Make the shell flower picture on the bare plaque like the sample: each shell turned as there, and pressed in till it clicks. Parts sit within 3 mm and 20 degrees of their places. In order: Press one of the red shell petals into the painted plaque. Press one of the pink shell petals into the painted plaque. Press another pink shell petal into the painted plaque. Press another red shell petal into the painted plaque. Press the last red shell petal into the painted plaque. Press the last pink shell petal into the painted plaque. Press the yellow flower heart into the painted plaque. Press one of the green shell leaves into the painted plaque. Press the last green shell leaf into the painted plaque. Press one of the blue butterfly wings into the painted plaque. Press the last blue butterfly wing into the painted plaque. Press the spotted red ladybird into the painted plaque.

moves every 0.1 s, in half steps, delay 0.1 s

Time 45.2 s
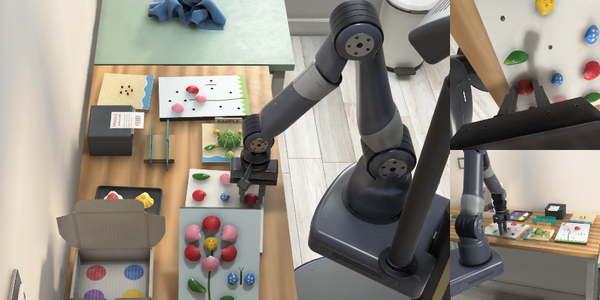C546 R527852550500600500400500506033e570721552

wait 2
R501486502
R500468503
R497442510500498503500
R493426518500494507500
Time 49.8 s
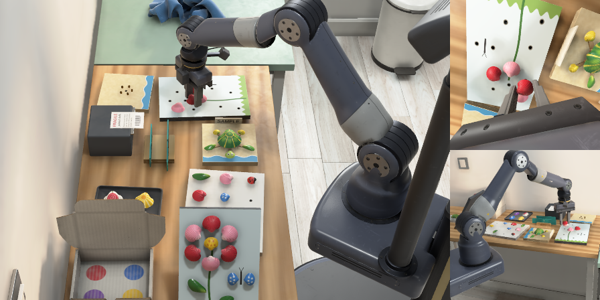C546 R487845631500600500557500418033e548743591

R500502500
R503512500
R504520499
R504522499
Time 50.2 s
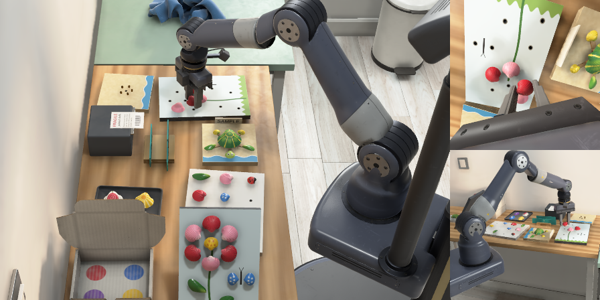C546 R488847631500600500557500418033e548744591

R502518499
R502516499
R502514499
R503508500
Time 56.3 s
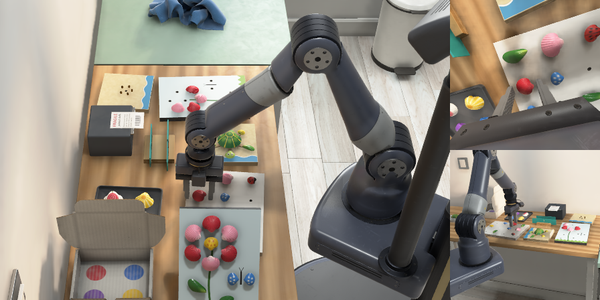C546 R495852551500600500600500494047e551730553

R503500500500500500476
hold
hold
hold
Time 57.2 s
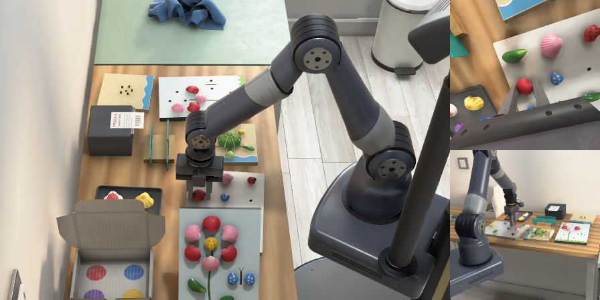C546 R495851551500600500600500494033e552730553

R494424522499500508500
R485424552503498520500
R477438578506498531500
R472456595508496534500
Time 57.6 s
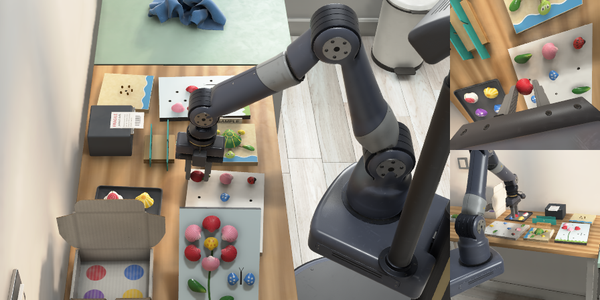C546 R492836557492600500600508495033e562724555

R471470600512496531500
R472482605513496523500
R474490608513496513500
R474496608511496504500
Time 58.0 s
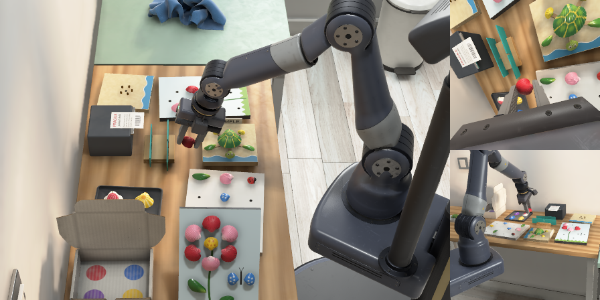C546 R485829578470595506595530499033e568722561

R476500607510498500500
R476502607510498500500
R478502605510496497500
R479504604505496491500
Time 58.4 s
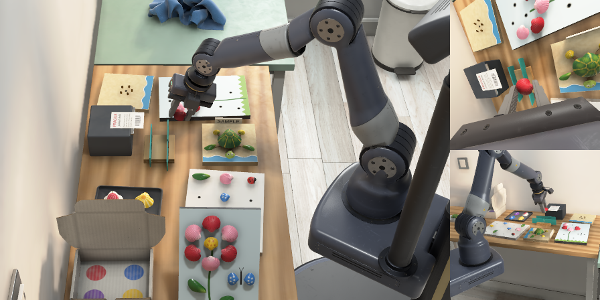C546 R479829601468594512595532504033e562726569

R482510602501496484500
R486520597495498476500
R488528590488498471500
R491540577484498469500
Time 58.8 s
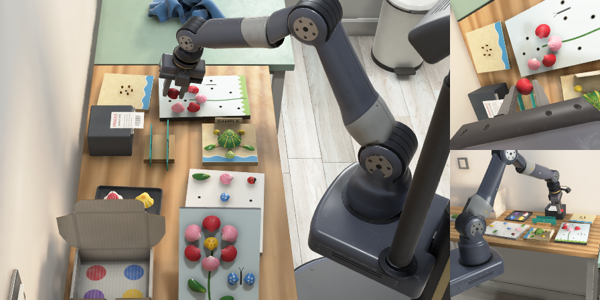C546 R474832623478597511598521507033e552736581

R493548563484498472500
R496548541490500480500
R499540521495500491500
R500522507
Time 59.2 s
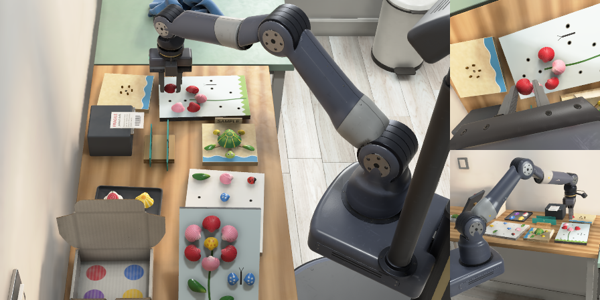C546 R471842637499600500600501508033e539755594

R501506502500500500500
hold
hold
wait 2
R500512500
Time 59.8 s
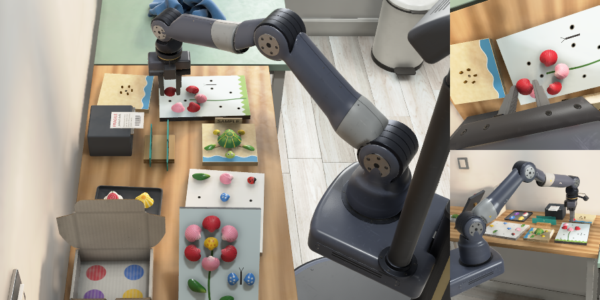C546 R471845638500600500600500508033e538758596

R500524500
R500524500
R502516499
R502516499
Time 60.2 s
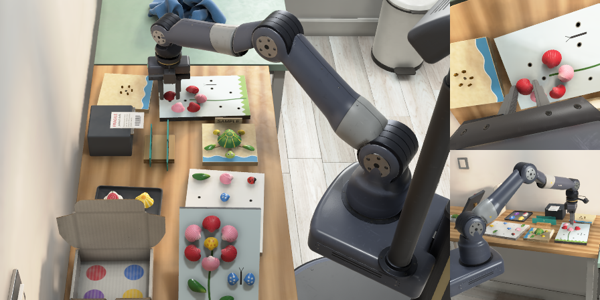C546 R471849638500600500600500508033e537760596

R502514499
R502508499
hold
hold
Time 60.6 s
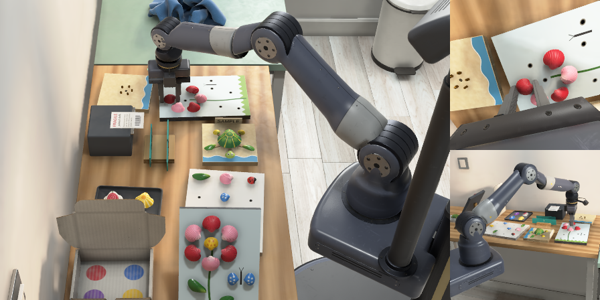C546 R471852638500600500600500508033e537761596

R503512500
R503522500
R502522499
hold
hold
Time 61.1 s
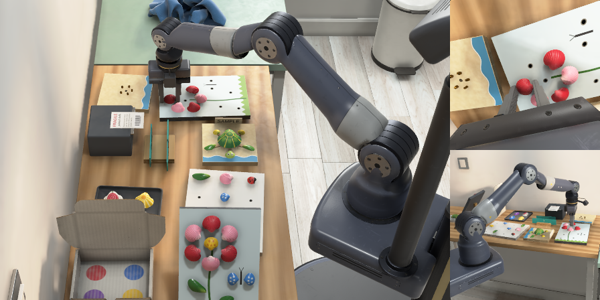C546 R471852638499600500600501508033e537761597

R502508499
R502496499
R502494499
hold
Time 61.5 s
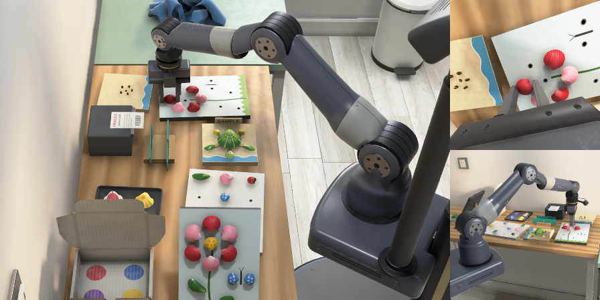C546 R471852638500600500600500508033e537761597

hold
R502492499500498500510
R502492499500498500507
R503496500499500498500
hold
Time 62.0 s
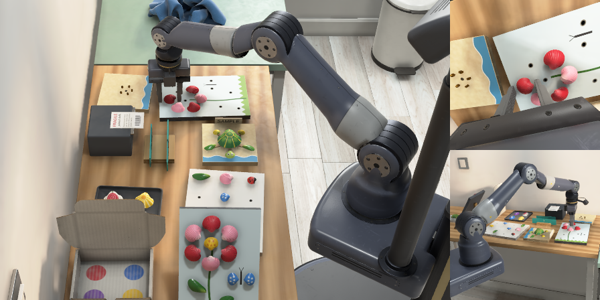C546 R470851638499600500600501509040e537760596

R503500500
hold
hold
hold
R502470499
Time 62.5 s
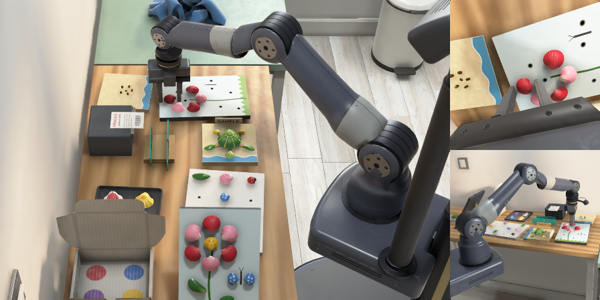C546 R471851638500600500600500508040e537761597

R504442495502500503507
R512428476510500513500
R520430457514502522500
R528438441516502528500
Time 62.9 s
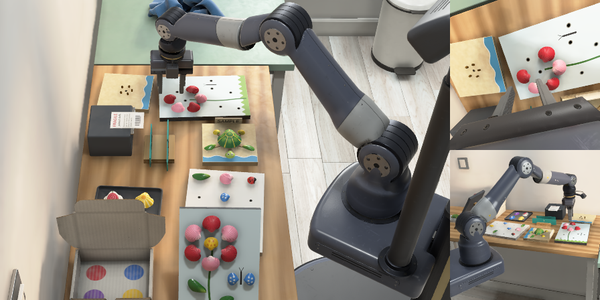C546 R472839635493600504599506508047e541752593

R532454430516502531500
R538468418512504529500
R543480411508504524500
R546490409501504514500
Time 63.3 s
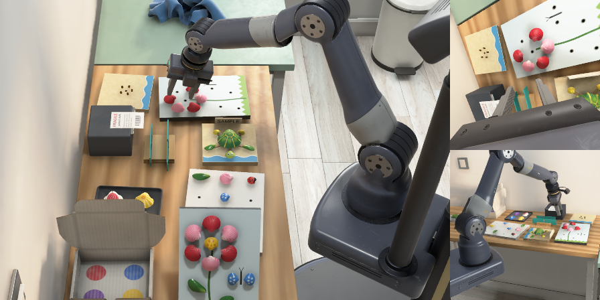C546 R480830619472595515596527507047e557731579

R549494407494504505500
R551496405492504499500
R551498405490504497500
R552502404490504493500
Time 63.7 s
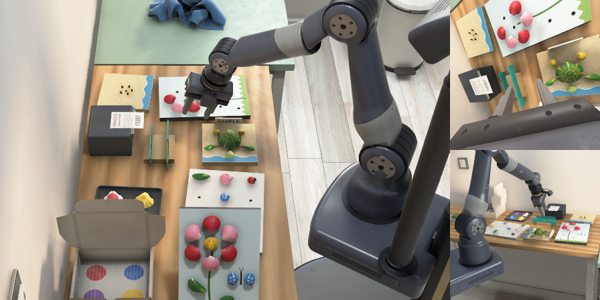C546 R491829599469594513595531503047e570722567

R554506406487504487500
R555514407485506477500
R555524410484506469500
R550538421487504470500
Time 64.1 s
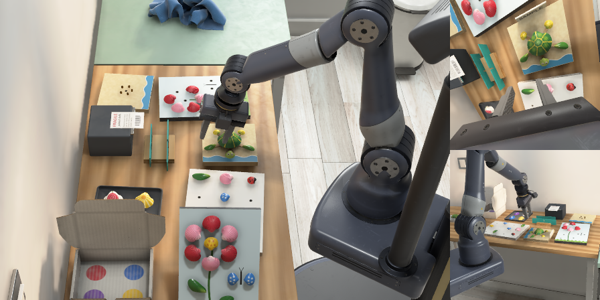C546 R504831578482598506598518496047e577719560

R540548437489502473500
R525552458493502480500
R514546479497500490500
R507526492
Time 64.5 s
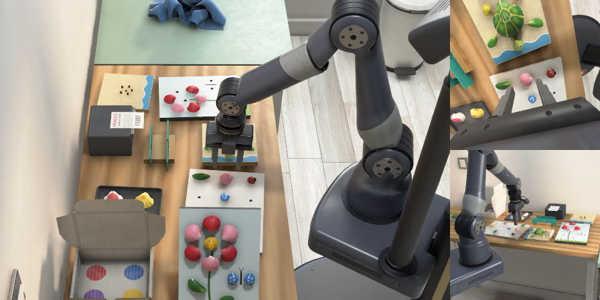C546 R511841567499600500600501494047e570721558

R503508498499500498500
hold
hold
hold
hold
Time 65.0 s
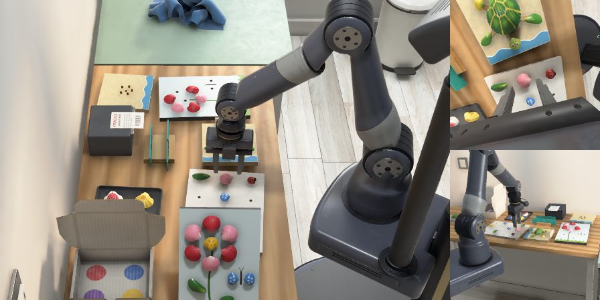C546 R512844566500600500600500494047e567722558

R500498503
hold
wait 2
R500516500
R499530498
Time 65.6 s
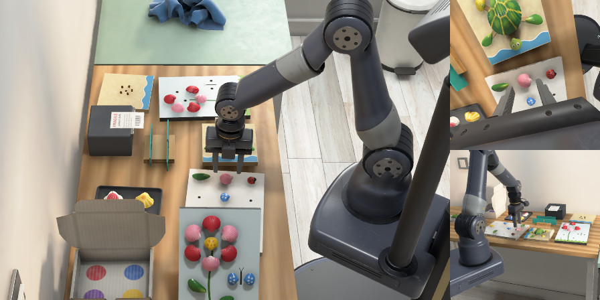C546 R511844566500600500600500494047e567722558

R499534498
R500530500
R501520502
R501510502
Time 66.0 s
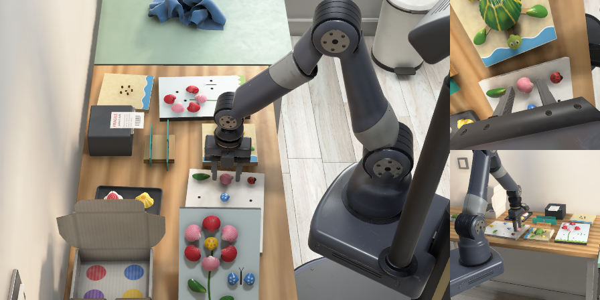C546 R511851566500600500600500494047e562725559

hold
hold
R503498500500500500476
hold
hold
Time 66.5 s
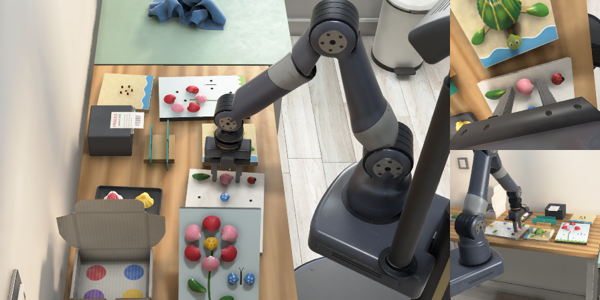C546 R511852566500600500600500494047e561725559

hold
hold
hold
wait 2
R500484500
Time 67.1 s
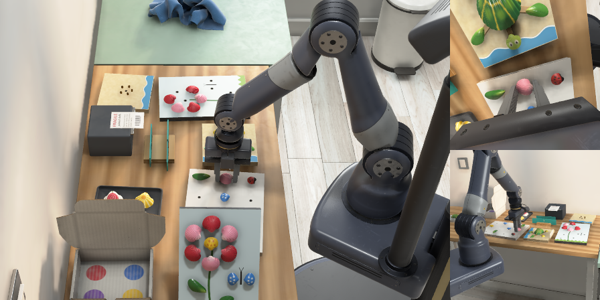C546 R511852566500600500600500494033e561725559

R501466502
R499442508501500504500
R492428519502504509500
R480428543503510518500
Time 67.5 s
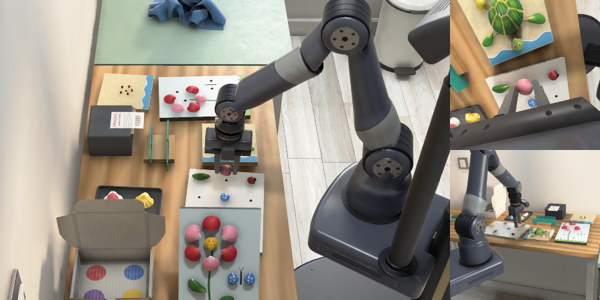C546 R511843567498600500600502494033e566723559

R471440568505514524500
R467458576508518527500
R466472577508524527500
R465482580507526525500
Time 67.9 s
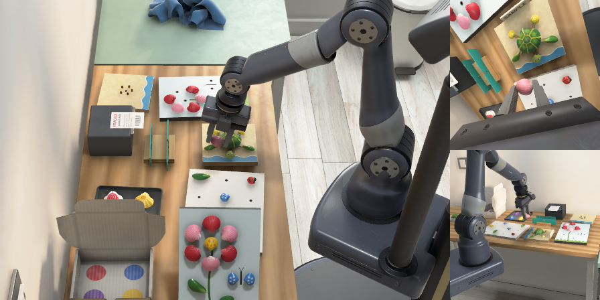C546 R503831581481598505596520482033e576719560

R465488585506528521500
R462494592503530513500
R462496598499532508500
R463498599498532507500
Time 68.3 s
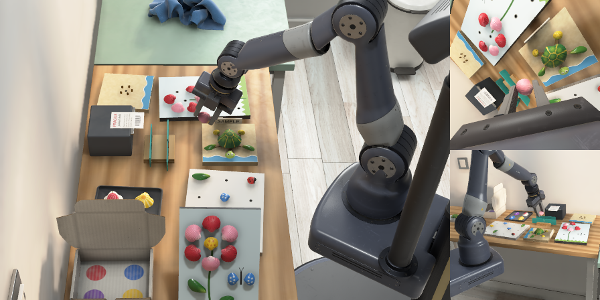C546 R494829600470595513587532462033e574721565

R464500601498532507500
R464502601496534505500
R466504597495534504500
R470508589489530496500
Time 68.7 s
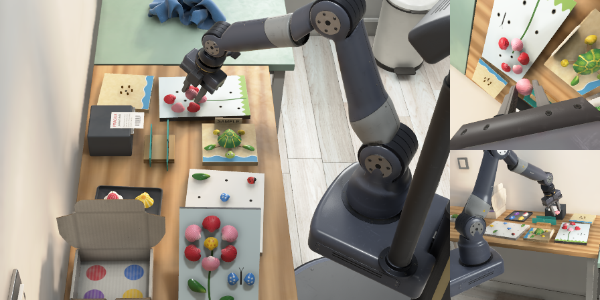C546 R485829622471594517573534441033e564726575

R476512577485526487500
R478520570483524481500
R480526563483522481500
R482536559483518478500
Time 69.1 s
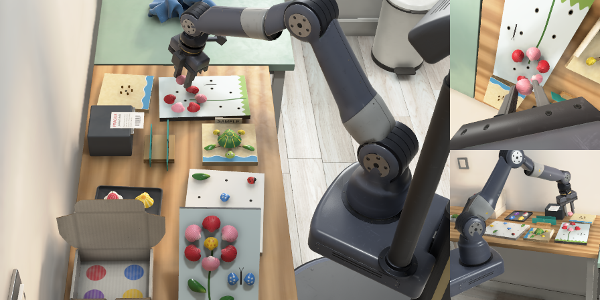C546 R479833638484598511563518424033e553738587

R486544551483514478500
R491548535488508484500
R496542518494504492500
R500522507498502497500
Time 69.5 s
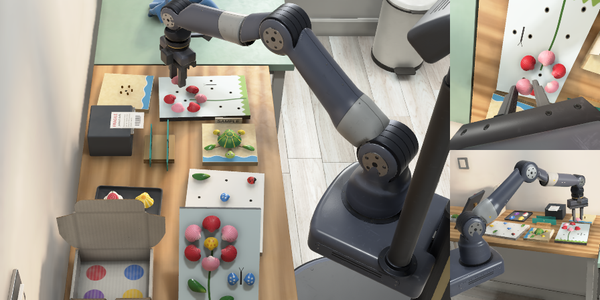C546 R475843648499600501557501418033e542757599

R500506503
hold
R502498499
R502500499
R500510500
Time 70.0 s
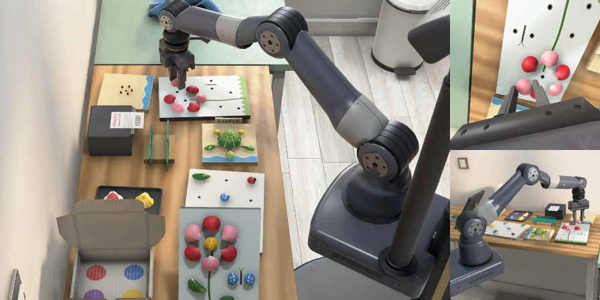C546 R475845648500600500557500418033e540760601

R499520498
R499522498
R502518499
R503516500
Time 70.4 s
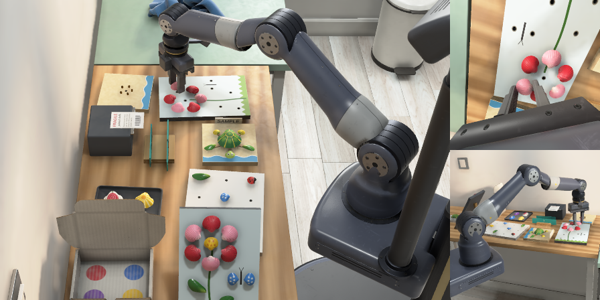C546 R475849648500600500557500418033e539762601

R503514500
R502508499
hold
hold
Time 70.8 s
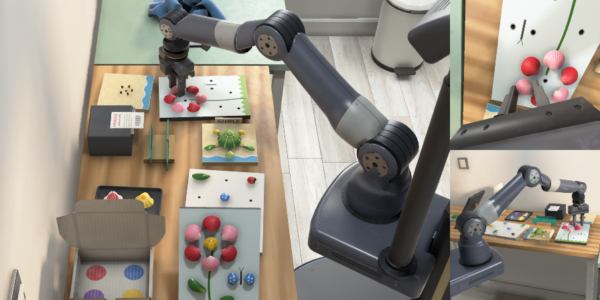C546 R475852648500600500557500418033e539763602

R502510499
R502520499
R502522499
hold
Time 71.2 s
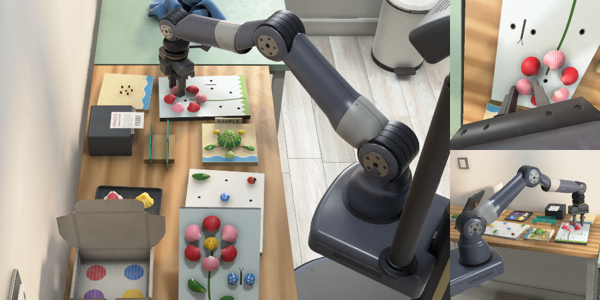C546 R475852648500600500557500418033e539763602

R502522499
hold
R502520499
R502508499
R502496499
R502492499
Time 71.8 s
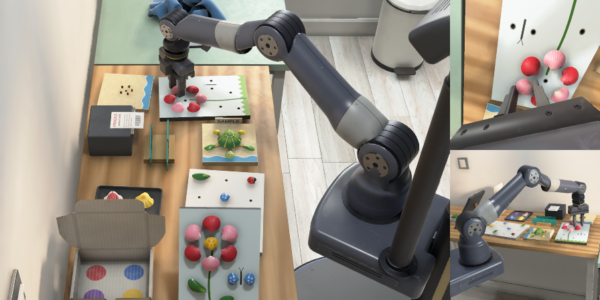C546 R475852648500600500557500418033e539763602

hold
hold
R502492499500500500510
R502492499500500500507
hold
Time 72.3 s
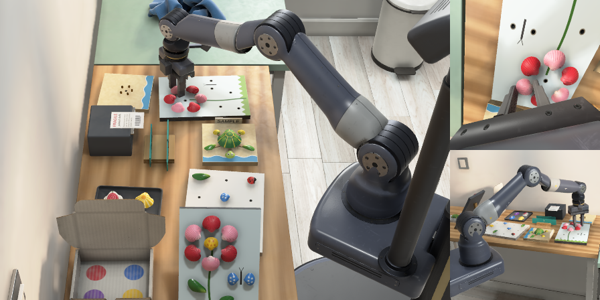C546 R475851648500600501557501418038e539762601

hold
hold
hold
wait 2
R502470499
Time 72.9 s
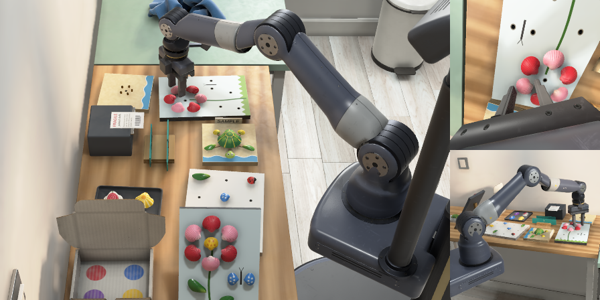C546 R475851648500600500557500418040e539763601

R504442492502500503500
R506432468510496513500
R509438443514494522500
R511446426518490527500
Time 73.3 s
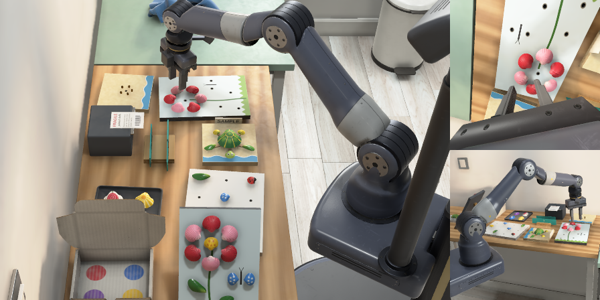C546 R476840644493600505558508419040e543754597

R513462422521486527500
R514472416518482524500
R516478409513480520500
R519484400509478511500
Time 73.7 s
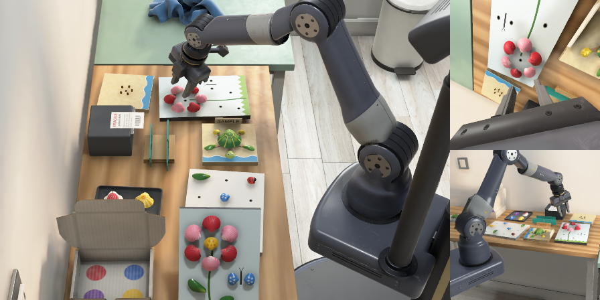C546 R479832626473595516563530428040e555734582

R524488396504476502500
R525492395500476497500
R526494392499476496500
R526496392499476496500
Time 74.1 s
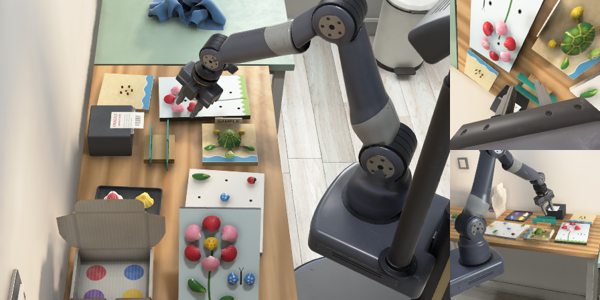C546 R485830603468594514573534441040e565725570

R525496395498476497500
R524496393498476497500
R524498393499476498500
R524498393499474498500
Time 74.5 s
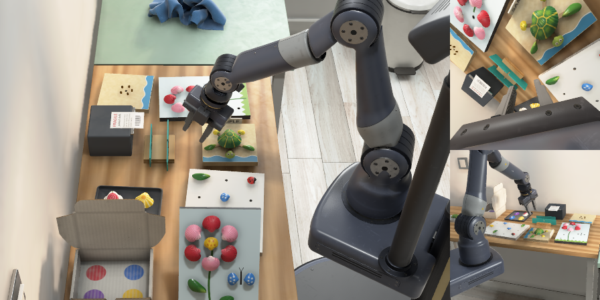C546 R491829580468594508584532456040e572721561

R525498395498474497500
R526500392498476497500
R524504393498476497500
R525508395497476492500
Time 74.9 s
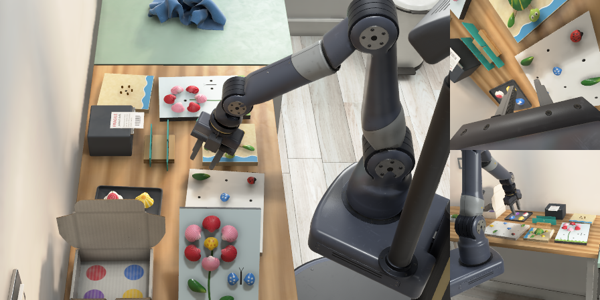C546 R497829557469595502591530472040e578718554

R528510395497476487500
R530518398500478477500
R528526405500482470500
R525534415501488469500
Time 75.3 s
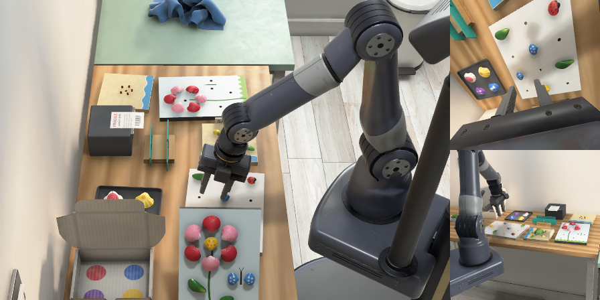C546 R504832534481598498598518489040e578718549

R524540426504492472500
R517544449503496480500
R511540471500498490500
R506524488
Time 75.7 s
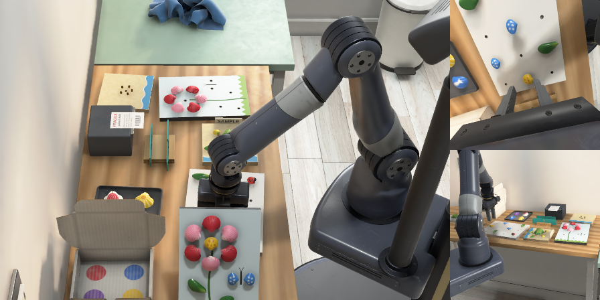C546 R508841521499600500600501494040e567723541

hold
R501500502500500500500
hold
R501502502
R504514505
